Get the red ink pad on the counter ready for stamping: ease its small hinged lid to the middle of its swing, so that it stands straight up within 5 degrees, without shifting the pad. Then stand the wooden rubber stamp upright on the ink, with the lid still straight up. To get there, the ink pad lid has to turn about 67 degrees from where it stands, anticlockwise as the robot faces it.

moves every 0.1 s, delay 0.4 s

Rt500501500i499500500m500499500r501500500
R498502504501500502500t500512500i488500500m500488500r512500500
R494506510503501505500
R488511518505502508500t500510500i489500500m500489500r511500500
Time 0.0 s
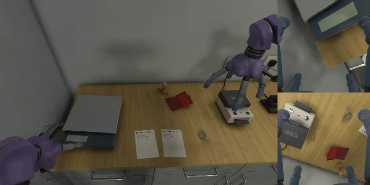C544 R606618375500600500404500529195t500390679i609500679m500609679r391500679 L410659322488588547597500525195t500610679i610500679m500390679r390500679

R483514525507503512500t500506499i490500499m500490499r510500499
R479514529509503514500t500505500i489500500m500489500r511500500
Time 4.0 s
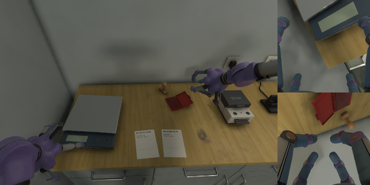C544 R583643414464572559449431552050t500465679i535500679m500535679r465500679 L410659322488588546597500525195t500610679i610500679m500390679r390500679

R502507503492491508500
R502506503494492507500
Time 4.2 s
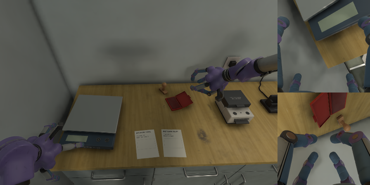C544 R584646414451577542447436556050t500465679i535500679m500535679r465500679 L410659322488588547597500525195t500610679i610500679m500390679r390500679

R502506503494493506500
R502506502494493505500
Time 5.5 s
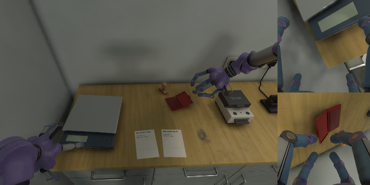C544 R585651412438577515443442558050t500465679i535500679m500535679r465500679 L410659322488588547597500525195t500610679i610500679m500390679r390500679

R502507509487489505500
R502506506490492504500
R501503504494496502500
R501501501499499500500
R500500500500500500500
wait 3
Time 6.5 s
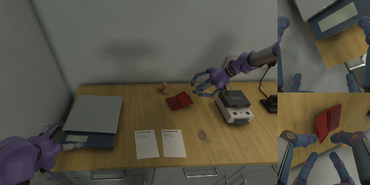C544 R585651412438577515443442558050t500465679i535500679m500535679r465500679 L410659322488588547597500525195t500610679i610500679m500390679r390500679

R492494502510506505500
R491492503513508505500
R491489503514510504500
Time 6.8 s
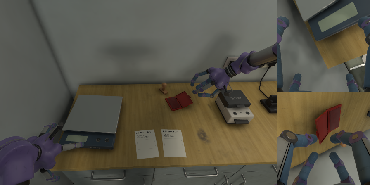C544 R585651412438577516443442558050t500465679i535500679m500535679r465500679 L410659322488588547597500525195t500610679i610500679m500390679r390500679

R493488502514512504500
R496487501512513502500
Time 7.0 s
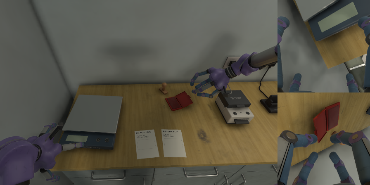C544 R583650413437574521446438557050t500465679i535500679m500535679r465500679 L410659322488588547597500525195t500610679i610500679m500390679r390500679

R499487499510514501500
R500488497508513499500
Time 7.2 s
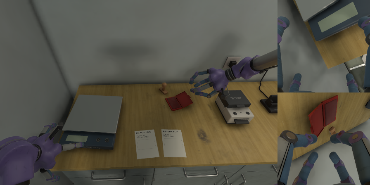C544 R581648414435568534453429553050t500465679i535500679m500535679r465500679 L410659322488588547597500525195t500610679i610500679m500390679r390500679

R502490494506512498500
R503491493504510497500
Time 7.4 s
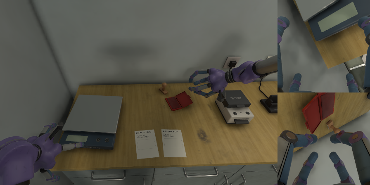C544 R580645415438563546460423549050t500465679i535500679m500535679r465500679 L410659322488588547597500525195t500610679i610500679m500390679r390500679

R503493491502509497500
R502494491500507497500
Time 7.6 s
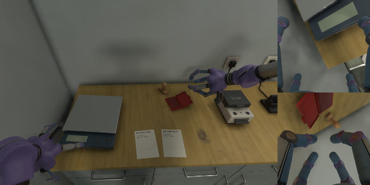C544 R580643415442560555463420548050t500465679i535500679m500535679r465500679 L410659322488588547597500525195t500610679i610500679m500390679r390500679

R502495490499505498500
R502497490498503499500
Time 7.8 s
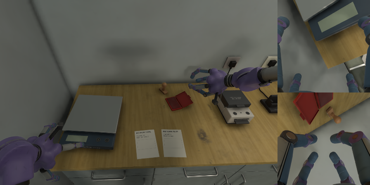C544 R580640414448558562466419548050t500465679i535500679m500535679r465500679 L410659322488588547597500525195t500610679i610500679m500390679r390500679

R501498490497501500500
R501498491497500501500
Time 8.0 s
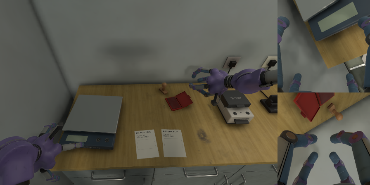C544 R581639412455559567468419549050t500465679i535500679m500535679r465500679 L410659322488588547597500525195t500610679i610500679m500390679r390500679

R502498492497498502500
R501499492496496504500
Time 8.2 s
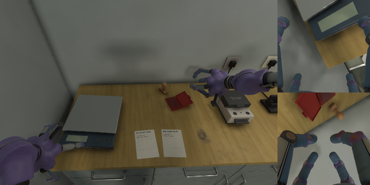C544 R582638410458560568468420551050t500465679i535500679m500535679r465500679 L410659322488588547597500525195t500610679i610500679m500390679r390500679

R501499495497496505500
R503500499499497506500
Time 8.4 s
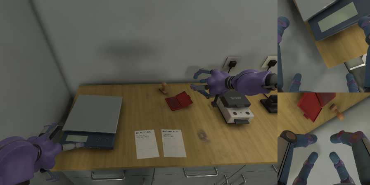C544 R582637408459562567468421553050t500465679i535500679m500535679r465500679 L410659322488588547597500525195t500610679i610500679m500390679r390500679

R505502500500498507500
R506502500500498509500
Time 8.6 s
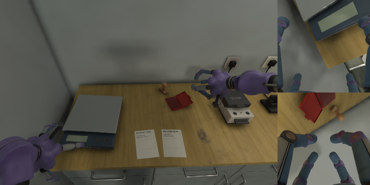C544 R583637407458562566469422554050t500465679i535500679m500535679r465500679 L410659322488588547597500525195t500610679i610500679m500390679r390500679

R506502501500497510500
R504502501500496511500
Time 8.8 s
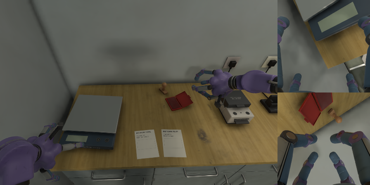C544 R582637406454562563470422555050t500465679i535500679m500535679r465500679 L410659322488588547597500525195t500610679i610500679m500390679r390500679

R501503501499495513500
R498503502499494513500
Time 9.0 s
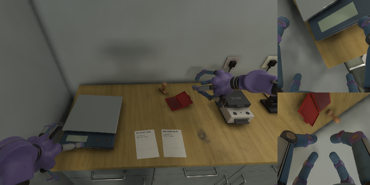C544 R583637406448559562474421555050t500465679i535500679m500535679r465500679 L410659322488588547597500525195t500610679i610500679m500390679r390500679

R497502504499493510500
R498501506500492507500
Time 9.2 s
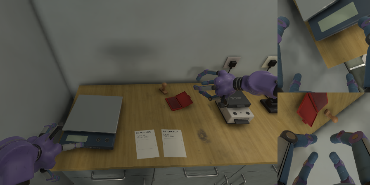C544 R584637406442555560479419554050t500465679i535500679m500535679r465500679 L410659322488588547597500525195t500610679i610500679m500390679r390500679

R500502508499491504500
R502504509498491501500
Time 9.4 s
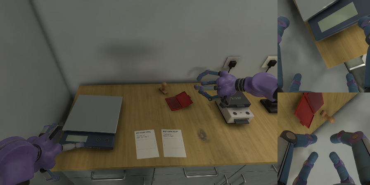C544 R584638406435550557485418554050t500465679i535500679m500535679r465500679 L410659322488588547597500525195t500610679i610500679m500390679r390500679

R503507511498492498500
R504509512498492496500
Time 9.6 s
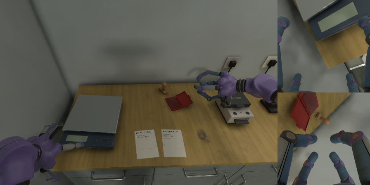C544 R583638406430546554487417554050t500465679i535500679m500535679r465500679 L410659322488588547597500525195t500610679i610500679m500390679r390500679

R506511513496492495500
R507512513495493494500
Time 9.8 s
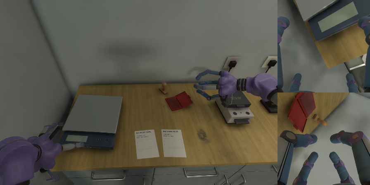C544 R583638408424544547485417554050t500465679i535500679m500535679r465500679 L410659322488588547597500525195t500610679i610500679m500390679r390500679

R506513512495493493500
R505514511494493492500
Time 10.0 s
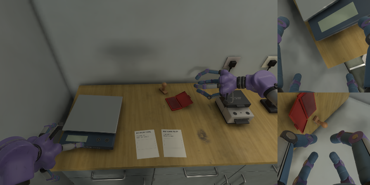C544 R584640410422546542481418554050t500465679i535500679m500535679r465500679 L410659322488588547597500525195t500610679i610500679m500390679r390500679

R504514509492493491500
R503513507492493491500
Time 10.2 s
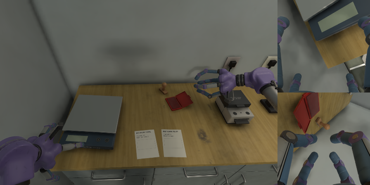C544 R585642412421549537476420554050t500465679i535500679m500535679r465500679 L410659322488588547597500525195t500610679i610500679m500390679r390500679

R501512504492492492500
R498510502491491492500
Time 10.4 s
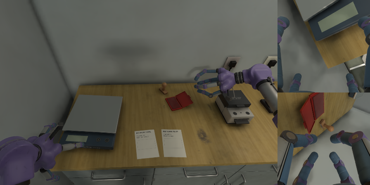C544 R586645415422553531469423556050t500465679i535500679m500535679r465500679 L410659322488588546597500525195t500610679i610500679m500390679r390500679

R496508499491491492500
R496505497491491492500
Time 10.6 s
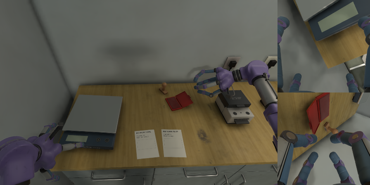C544 R587649417424561522460429558050t500465679i535500679m500535679r465500679 L410659322488588546597500525195t500610679i610500679m500390679r390500679

R496503495493492494500
R496501496495493495500
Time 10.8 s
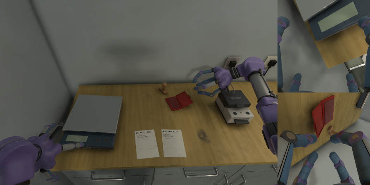C544 R587651417426566513453435559050t500465679i535500679m500535679r465500679 L410659322488588546597500525195t500610679i610500679m500390679r390500679

hold
R500499500
